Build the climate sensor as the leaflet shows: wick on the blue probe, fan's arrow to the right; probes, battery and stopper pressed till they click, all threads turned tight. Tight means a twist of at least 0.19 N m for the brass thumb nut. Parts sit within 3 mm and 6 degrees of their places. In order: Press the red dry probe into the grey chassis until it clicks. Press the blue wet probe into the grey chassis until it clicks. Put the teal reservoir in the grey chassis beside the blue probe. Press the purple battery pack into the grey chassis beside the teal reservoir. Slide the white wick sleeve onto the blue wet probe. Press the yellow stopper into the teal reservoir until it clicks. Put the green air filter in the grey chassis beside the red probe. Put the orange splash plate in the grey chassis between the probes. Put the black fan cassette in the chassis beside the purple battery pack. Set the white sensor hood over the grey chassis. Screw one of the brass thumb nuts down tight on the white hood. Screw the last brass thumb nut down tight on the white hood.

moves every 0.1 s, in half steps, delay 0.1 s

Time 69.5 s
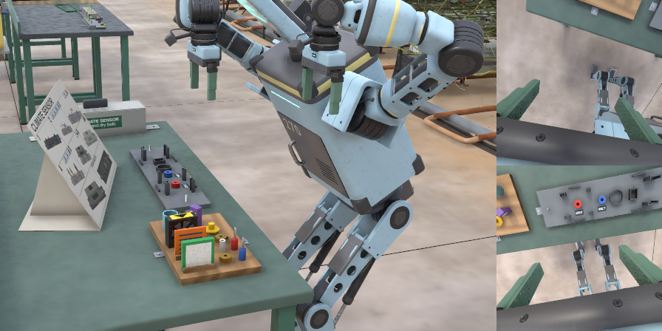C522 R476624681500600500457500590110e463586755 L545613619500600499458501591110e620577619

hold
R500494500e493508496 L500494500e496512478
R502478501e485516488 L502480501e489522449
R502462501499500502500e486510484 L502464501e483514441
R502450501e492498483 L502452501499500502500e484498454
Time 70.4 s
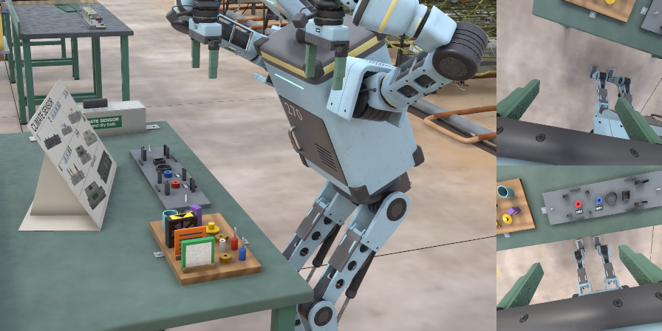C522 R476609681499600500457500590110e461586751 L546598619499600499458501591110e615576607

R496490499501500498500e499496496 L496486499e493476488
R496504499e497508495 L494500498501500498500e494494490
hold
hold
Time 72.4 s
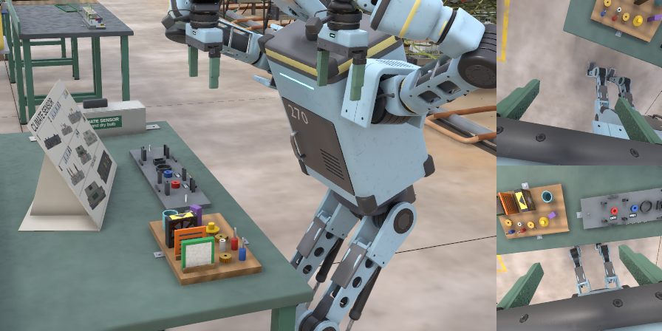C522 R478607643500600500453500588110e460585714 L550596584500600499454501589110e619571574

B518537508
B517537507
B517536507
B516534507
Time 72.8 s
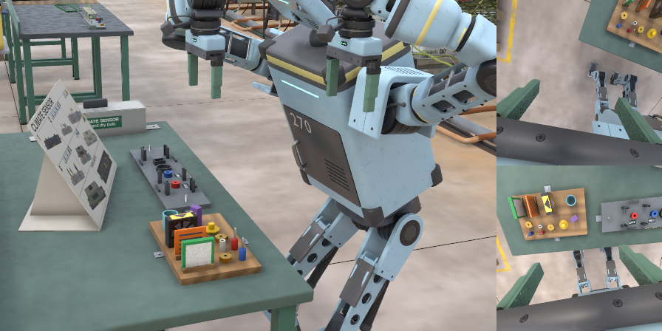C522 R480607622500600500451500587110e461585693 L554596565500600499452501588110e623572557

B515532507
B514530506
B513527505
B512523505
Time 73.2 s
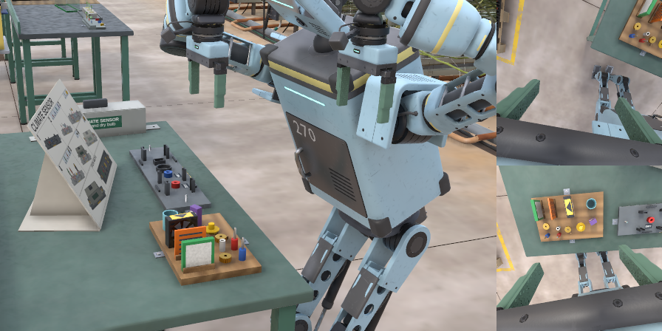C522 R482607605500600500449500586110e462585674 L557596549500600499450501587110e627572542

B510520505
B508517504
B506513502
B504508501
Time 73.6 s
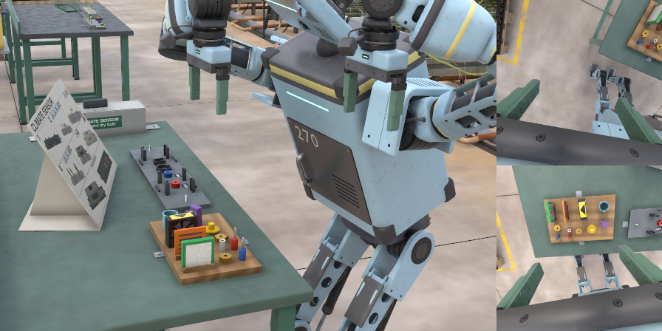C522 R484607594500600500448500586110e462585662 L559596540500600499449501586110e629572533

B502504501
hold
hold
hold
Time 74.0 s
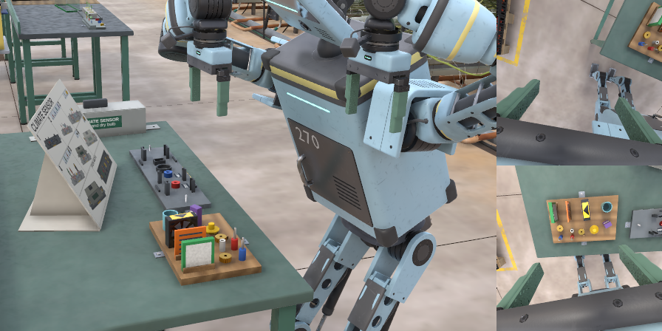C522 R484607593500600500448500586110e462585659 L560596538500600499449501586110e630572530

hold
hold
E490498
E466494
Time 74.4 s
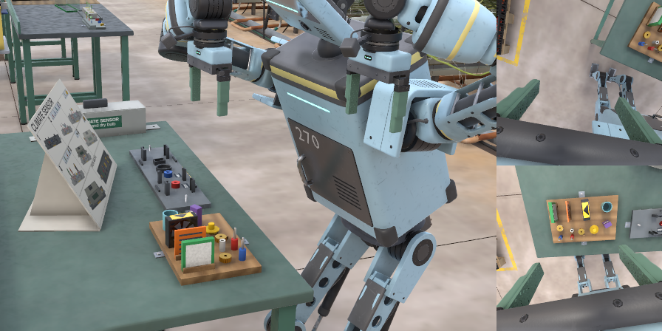C522 R484607593500600500448500586110e462585660 L560596538500600499449501586110e630572530

E438490
E421487
E425488
E450492
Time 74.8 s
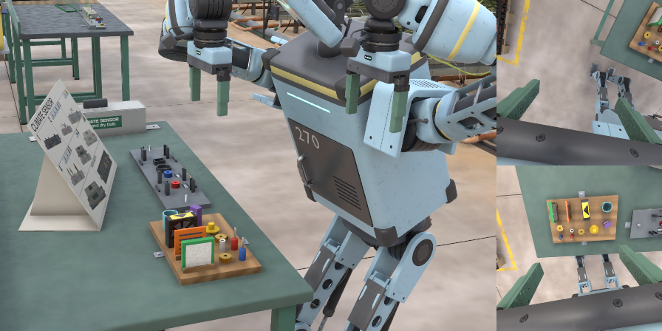C522 R484607593500600500448500586110e462585659 L560596538500600499449501586110e630571530

hold
hold
hold
hold
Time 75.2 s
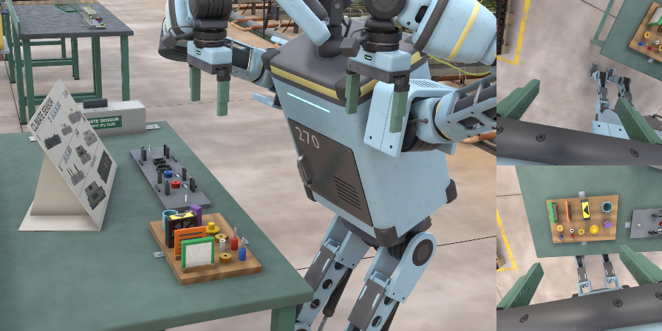C522 R484607593500600500448500586110e462585659 L560596538500600499449501586110e630571530

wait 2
R518524496500506500460e500496504
R536548491500512500460e502484510
R544564489500516500460e506476510
R546574489500516500460e508484500
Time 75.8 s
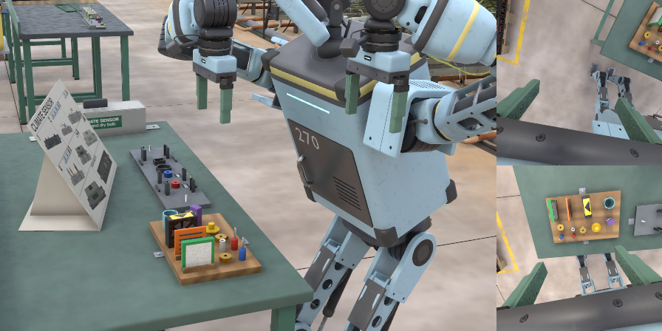C522 R488613592500600500452500588092e463583660 L560596538500600499449501586110e629572530

R540586491500518500460e500512490
R530588492500518500466e494528488
R522592494500518498500
R516594496500518498500
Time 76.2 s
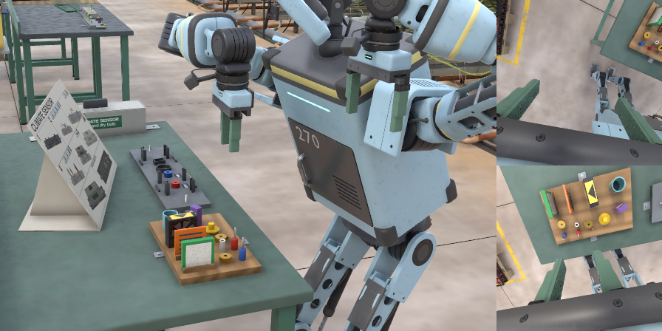C522 R497631590499600500464500593034e463584659 L560595538500600499449501586110e630571530

R512592498498518500500
R508594498500518500500
R506592500500518500500
R504588500500516500500
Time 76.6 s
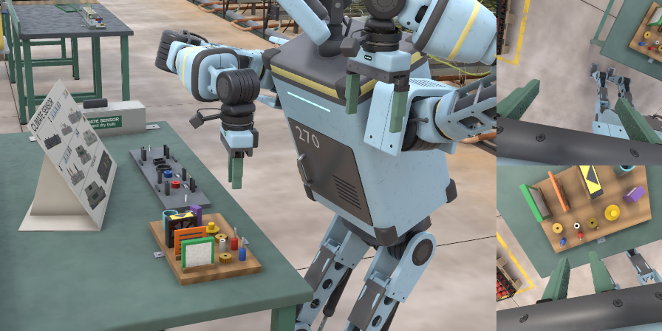C522 R499652589500600500478500598029e461594656 L560596538500600499449501586110e630571530

R502574500500514500500e496532494
R500558500500510500500e498522496
R500532500
R500508500498502500500
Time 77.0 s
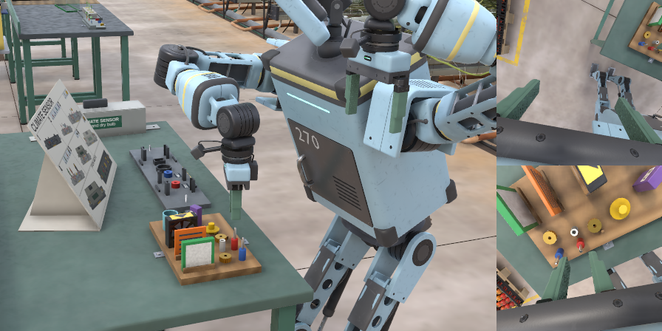C522 R500669589500600501489499599029e460602654 L560596538500600499449501586110e629572530

hold
hold
R502520502500498500500
R502544504
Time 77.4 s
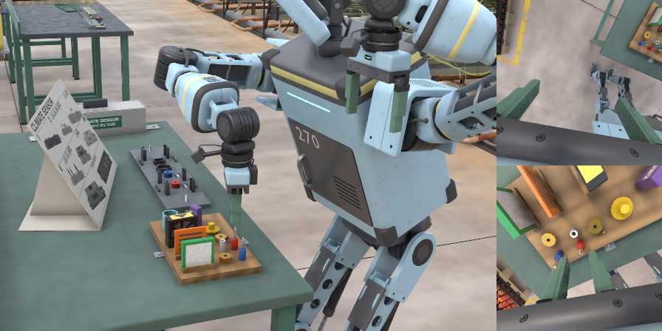C522 R500670589500600500490500599029e460602654 L560596538500600499449501586110e630571530

R502560504502498500500
R502564502
R500558500
R500544500
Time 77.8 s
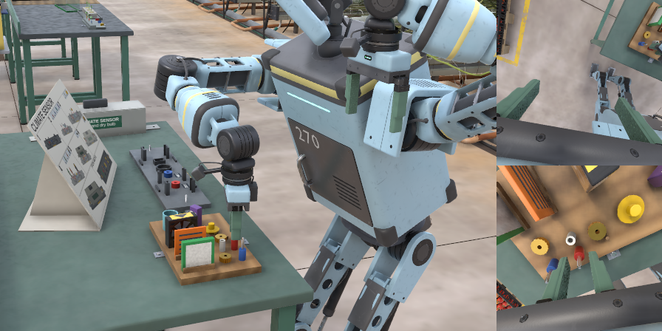C522 R500682590500600501488499599029e460609653 L560596538500600499449501586110e630571530

R500522500
hold
R500500500
R500500500500500500471
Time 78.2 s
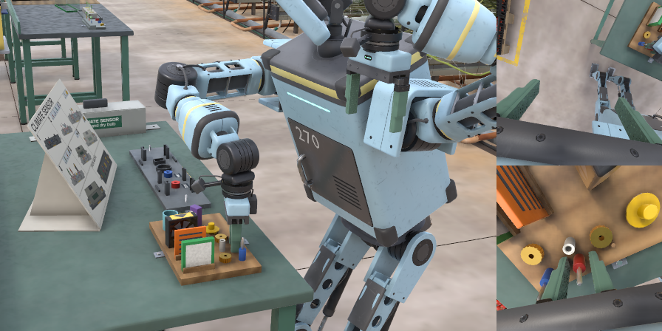C522 R500687590500600500488500599029e461613653 L560596538500600499449501586110e630571530

hold
hold
hold
hold
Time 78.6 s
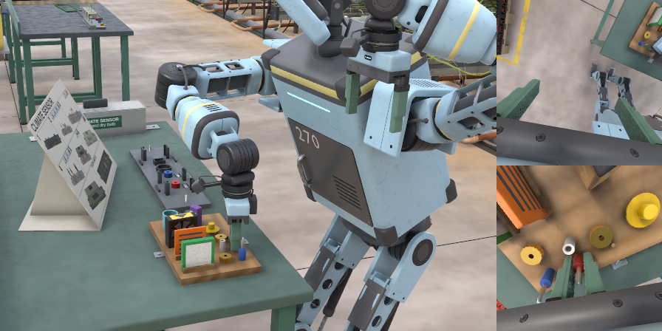C522 R500687590500600500488500599014e461613653 L560596538500600499449501586110e630571530

hold
R498468504
R494438512
R481436540
R467450569500500498500
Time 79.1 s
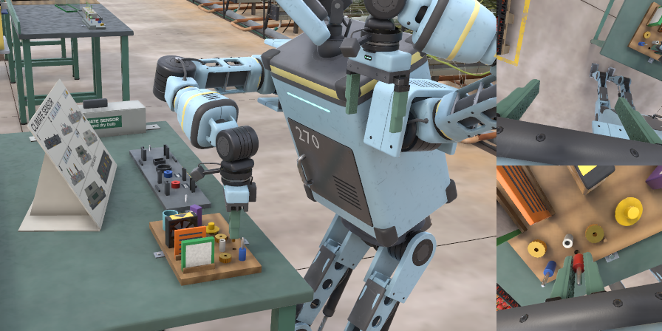C522 R499679592500600500488500599014e459609654 L560596538500600499449501586110e630571530

R459468587e457470591
R455486593
R455496593
R456500593
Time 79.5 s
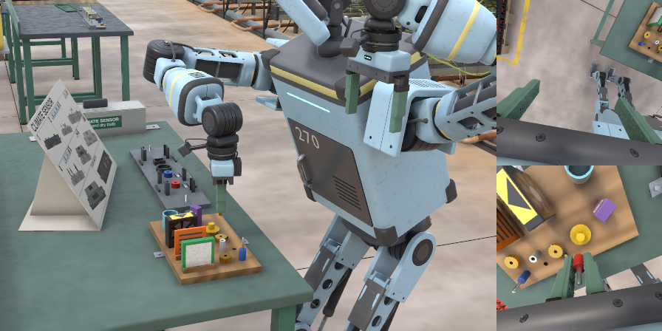C522 R490673611500600500488500599014e451603673 L560596538500600499449501586110e630572530

R456502595
R456502595e488498608
R455500593e496494612
R455498593e504502616
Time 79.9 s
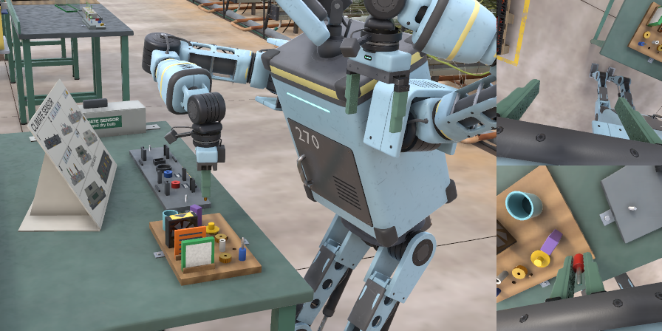C522 R480673632501600500488500599014e446603697 L560596538500600499449501586110e630572530

R457500593e512506618
R457502593e522508614
R455502593e532508613
R455502593
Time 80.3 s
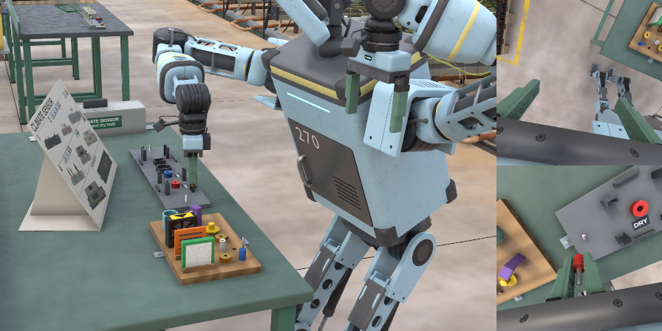C522 R470673652501600500488500599014e449604723 L560596538500600499449501586110e630572530

R455506593
R459514587
R469526569
R479534546
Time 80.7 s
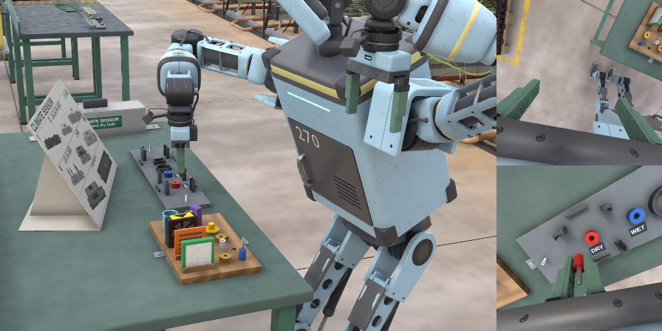C522 R461676672501600500488500599014e460608747 L560596538500600499449501586110e630571530

R488522522
R496506506
hold
hold
R498506496
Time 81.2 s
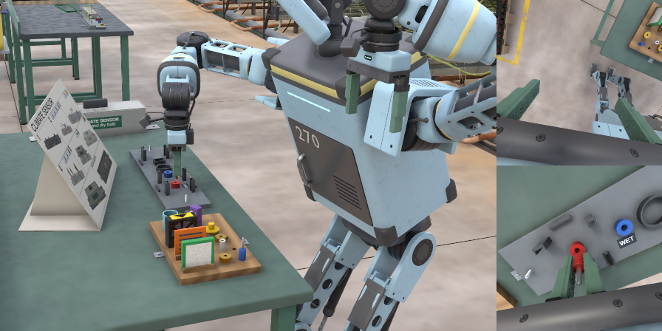C522 R459679676500600500488500599014e464611752 L560596538500600499449501586110e630571530

R494512496
R496512498500500502500
R498512498
R500514500
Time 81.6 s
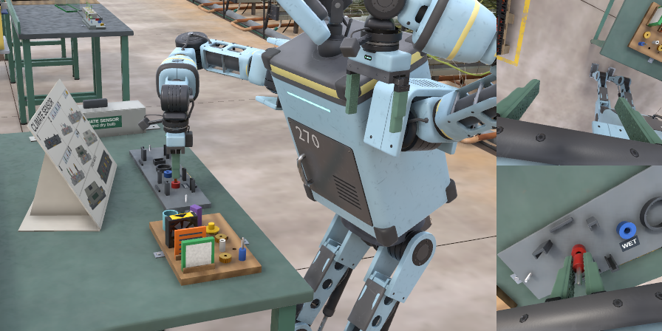C522 R458681676500600500488500599014e463612751 L560596538500600499449501586110e630571530

R500514500
R500514500
R500516500
R500520500
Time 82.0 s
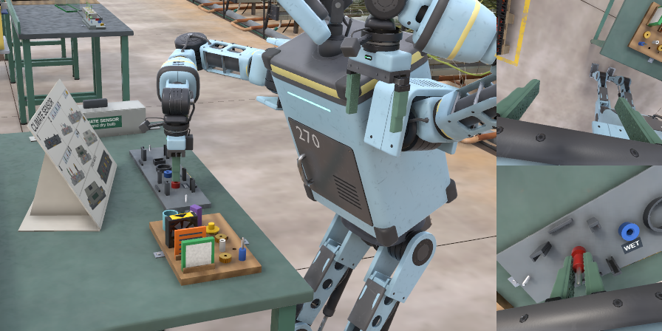C522 R458683676499600500488500599014e463612751 L560596538500600499449501586110e630571530

R500524500
R500526500
R500526500
R500528500
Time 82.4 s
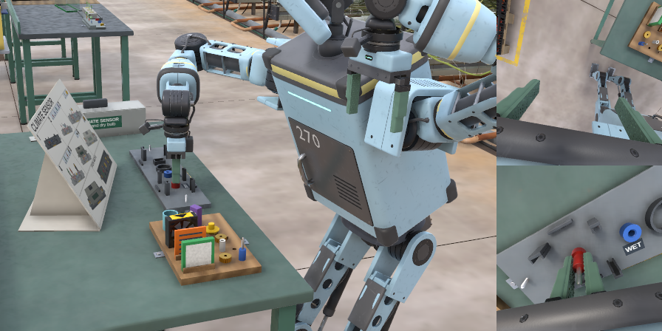C522 R458685676499600500488500599014e462613751 L560596538500600499449501586110e630571530

R500526500
R500518500
R500510500
R500504500
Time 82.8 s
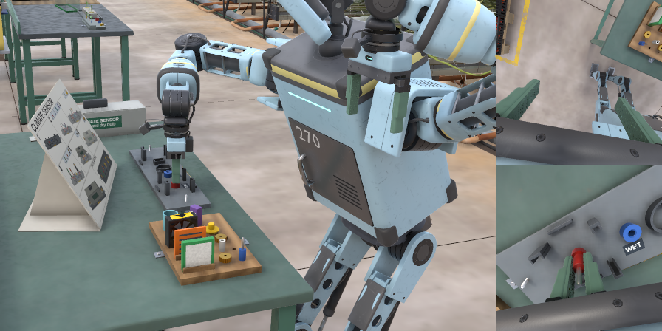C522 R458685676499600500488500599014e462613751 L560596538500600499449501586110e630571530

R500498500
R500496500
hold
hold
R500500500
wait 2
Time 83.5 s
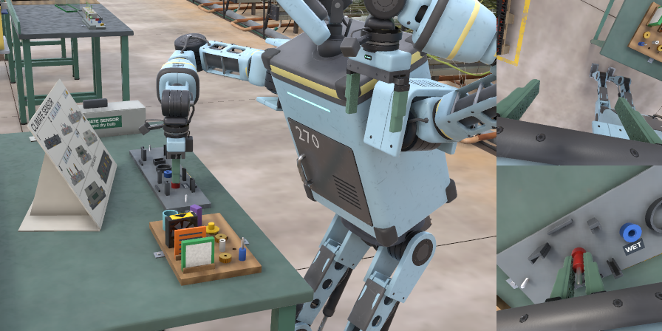C522 R458685676500600500488500599014e463613751 L560595538500600499449501586110e630571530

hold
R500500500500500500511
hold
hold
hold
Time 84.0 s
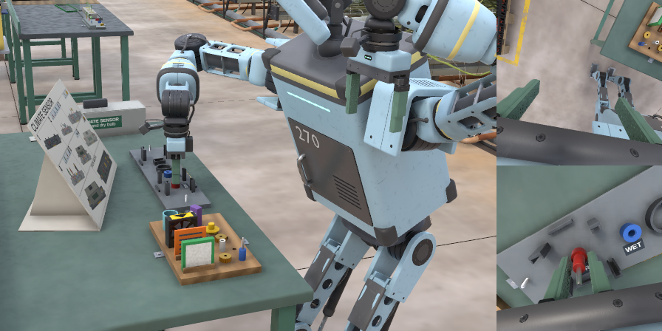C522 R458684676499600500488500599025e463613751 L560596538500600499449501586110e630571530

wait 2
R502466500
R502430500
R502410494
R508408484
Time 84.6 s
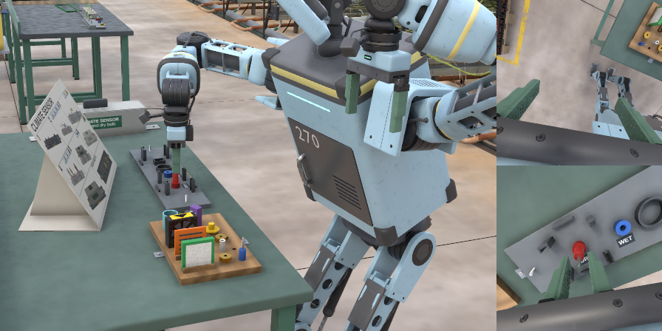C522 R458674676499600500488500599025e464611752 L560596538500600499449501586110e630571530

R521426458
R533450429e457456431
R539476413
R543494407500500498504
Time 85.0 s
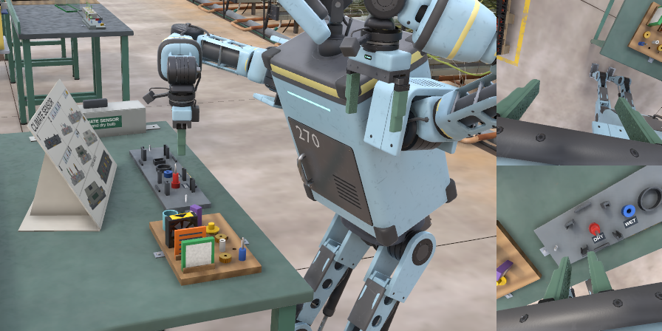C522 R463660664499600500488500599025e458604744 L560595538500600499449501586110e630571530

R545506407
R543508407e468480386
R545512407
R545510407
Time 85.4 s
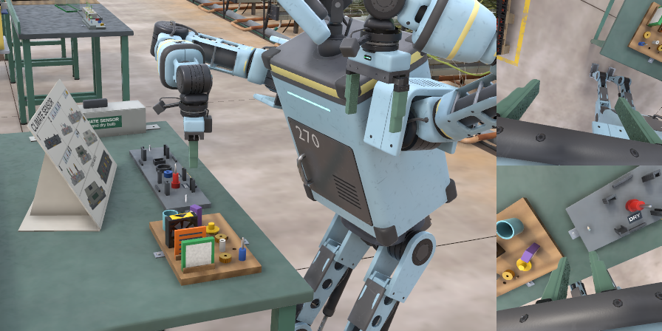C522 R473661644500600501488499599029e449598720 L560596538501600499449501586110e630571530

R542508407
R543510407e502492390
R543510407
R543510407
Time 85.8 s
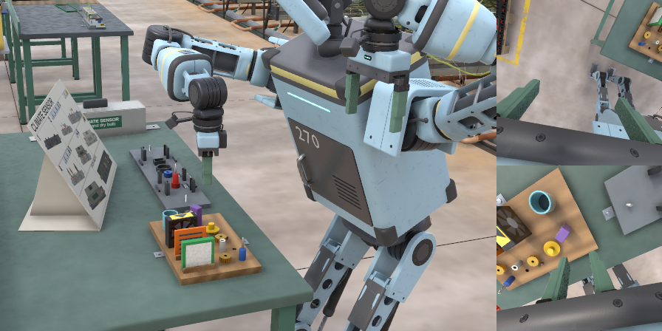C522 R483663623500600501488499599029e448597694 L560596538501600499449501586110e630571530

R544510407
R545510409
R543510409
R543512409e543506409
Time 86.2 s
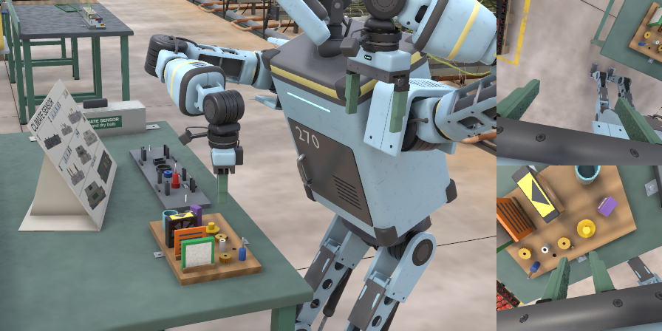C522 R493665603500600501488499599029e453599671 L560596538500600499449501586110e630571530

R543514409
R539514413
R533520429
R523522448
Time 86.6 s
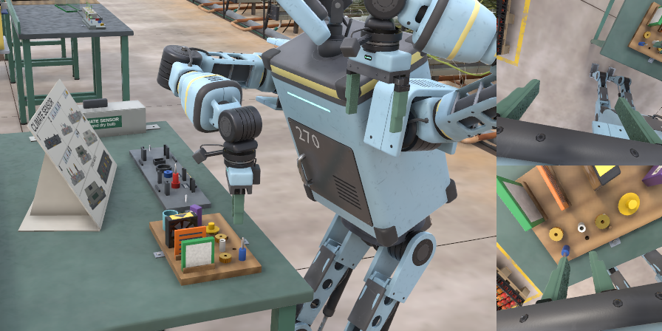C522 R502668583500600501488499599029e463601651 L560596538500600499449501586110e630571530

R512516472
hold
hold
hold
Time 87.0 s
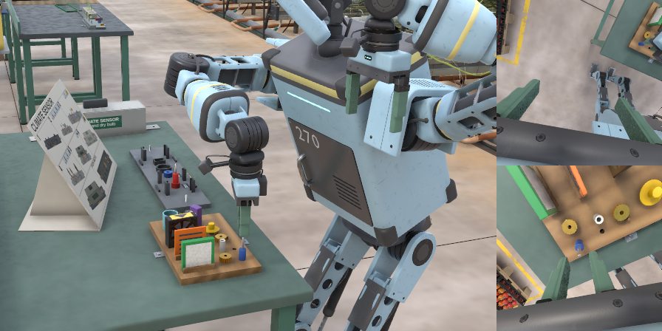C522 R505671578500600500488500599029e468604645 L560596538500600499449501586110e630571530

R500518500
R500540500
R500556500
R500560500
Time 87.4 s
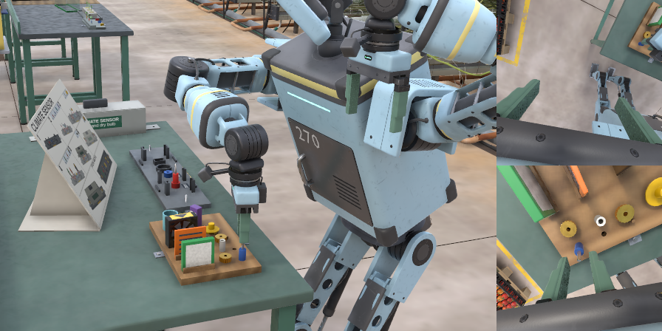C522 R505677578500600500488500599029e468607644 L560596538500600499449501586110e630571530

R500552500
R500540502
R500522500
hold
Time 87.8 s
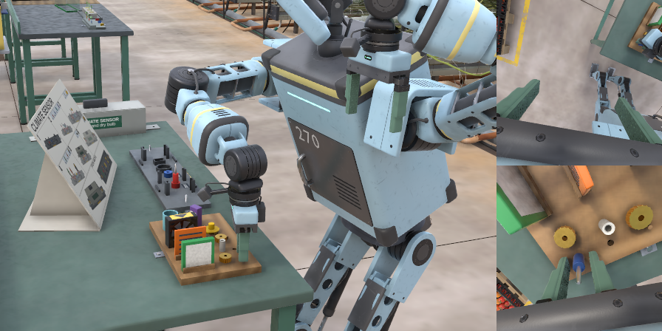C522 R505687578500600500488500599029e468613644 L560596538500600499449501586110e630571530

hold
R500498500500500502471
hold
R500500500500500500500
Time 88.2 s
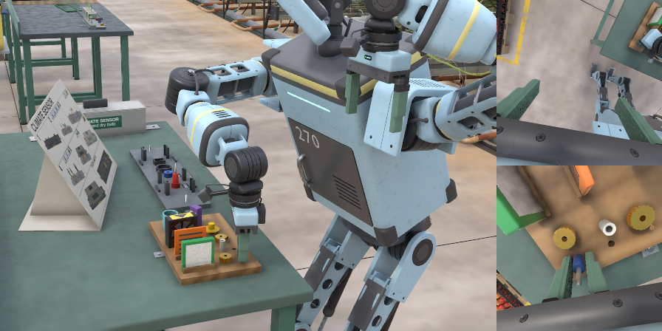C522 R505687578500600500488500599015e468613643 L560596538500600499449501586110e630571530

hold
hold
hold
R498468502
R496436506
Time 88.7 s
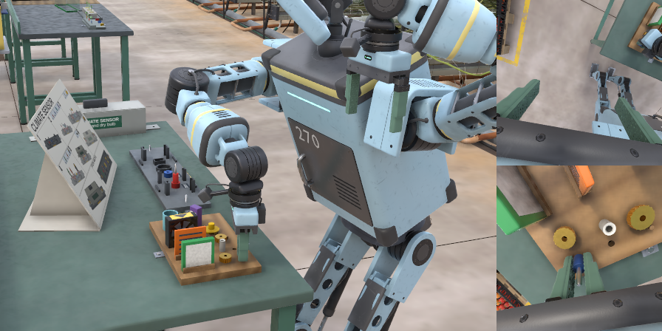C522 R505687578500600500488500599014e468613643 L560596538500600499449501586110e630571530

R488420524
R481422544e473446540
R471440564
R463462581
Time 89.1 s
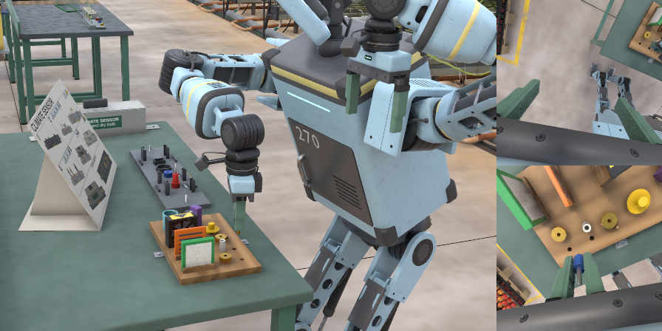C522 R501670585500600500488500599014e464603649 L560596538500600499449501586110e630571530

R457480589
R457492593
R457498593
R457498593e470490595
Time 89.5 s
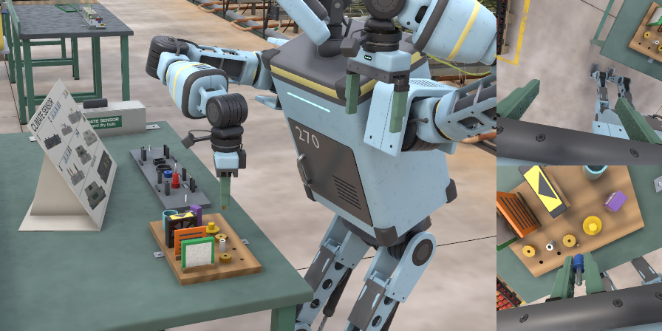C522 R492666605500600500488500599014e454599668 L560596538500600499449501586110e630571530

R457498593
R459498593
R459498593
R457498593
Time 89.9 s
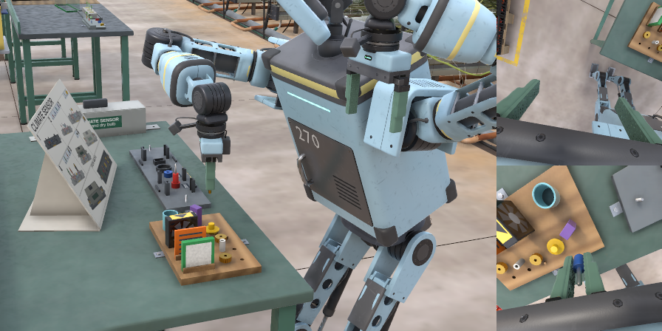C522 R483666625500600500488500599014e448598690 L560596538500600499449501586110e630571530

R457498591e502502614
R457498591e512502612
R457496593e520510616
R457498593e530512612
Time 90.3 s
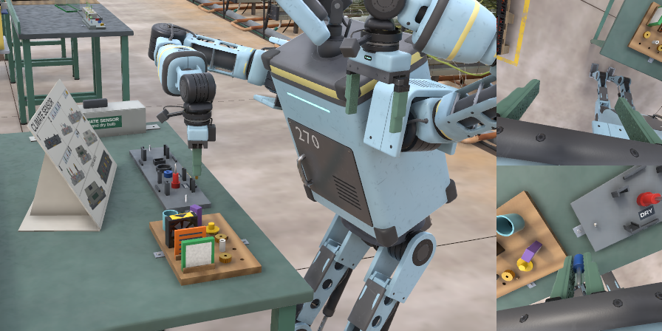C522 R473665646500600500488500599014e448599715 L560596538500600499449501586110e630572530

R457498591
R457496591
R459502593
R458498593
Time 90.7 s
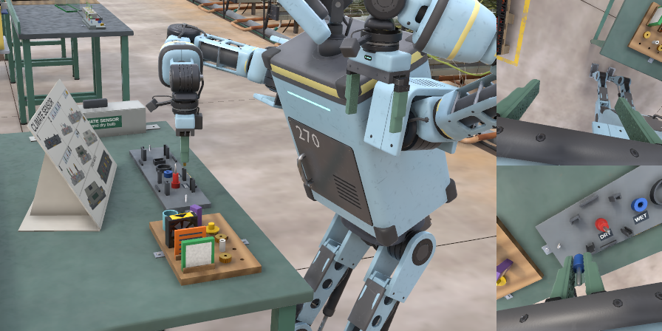C522 R464665666500600500488500599014e457604741 L560596538500600499449501586110e630571530

R457504591
R459514589
R463534581
R469552567
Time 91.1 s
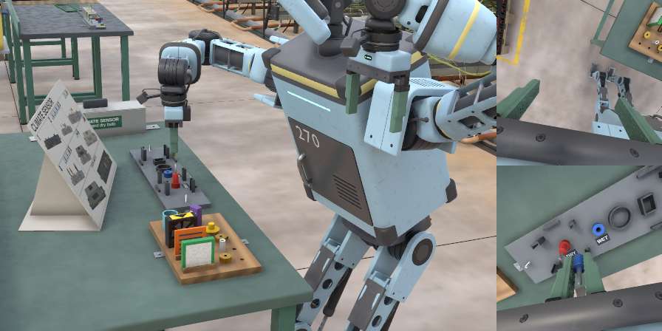C522 R455667686500600500488500599014e471610760 L560596538500600499449501586110e630571530

R481560542
R490556520
R496534506
hold
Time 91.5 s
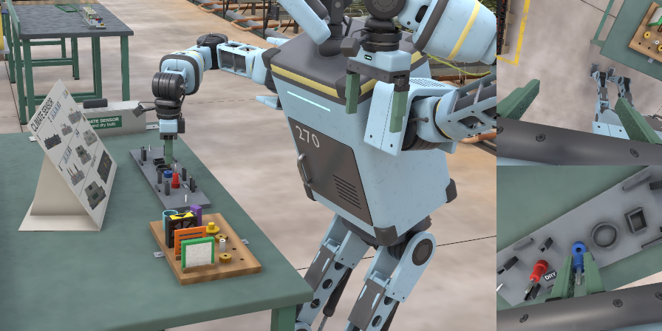C522 R451679695500600500488500599014e478614766 L560596538500600499449501586110e630571530

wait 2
R500500500
hold
R500504500
R498508500
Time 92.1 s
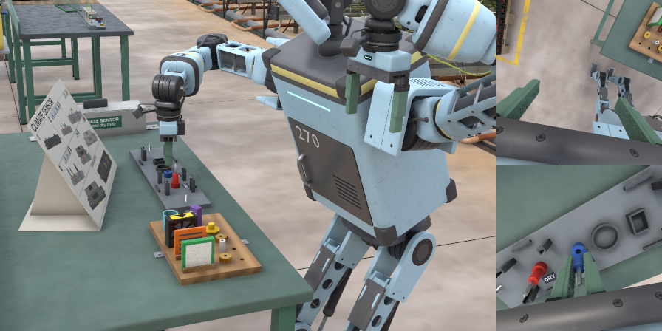C522 R451679694500600500488500599014e478615766 L560596538500600499449501586110e630571530

R498512498
R500514500
R500514500
R500512500
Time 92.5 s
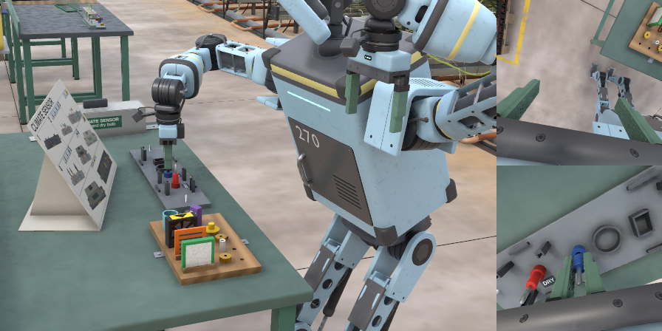C522 R451682694500600500488500599014e477615766 L560596538500600499449501586110e630571530

R500514500
R500516500
R500518500
R500522500
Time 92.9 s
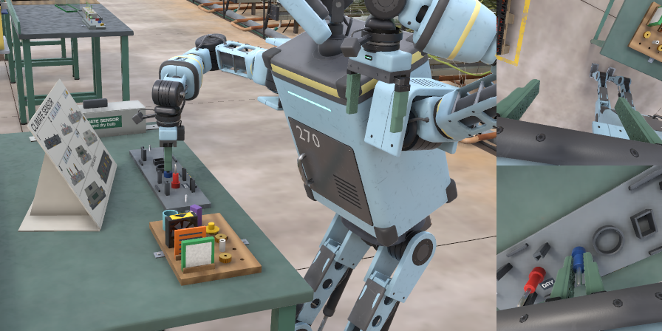C522 R451683694499600500488500599014e477615766 L560596538500600499449501586110e630571530

R500526500
R500526500
R500526500
R500528502
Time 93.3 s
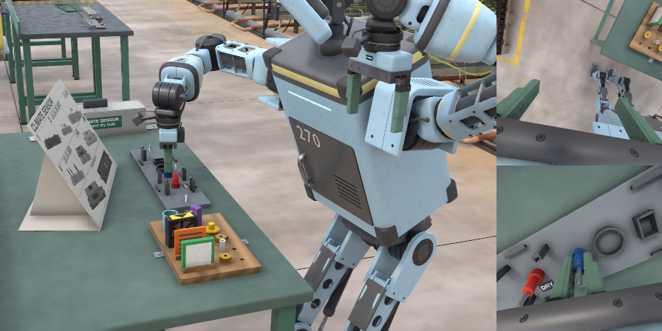C522 R451685694499600500488500599014e477615765 L560596538500600499449501586110e630571530

R500522500
R500514500
R500506500
R500500500
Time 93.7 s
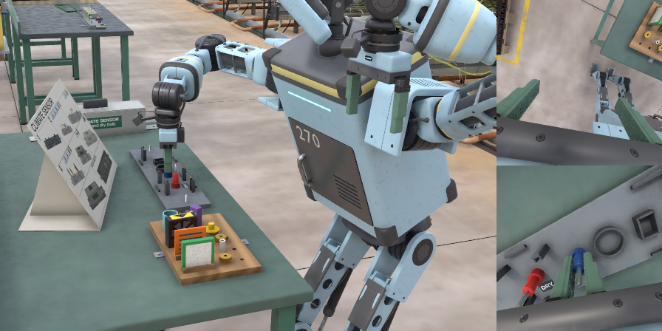C522 R451685694499600500488500599014e477615765 L560596538500600499449501586110e630571530

R500498500
hold
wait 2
R500498500500500500511
hold
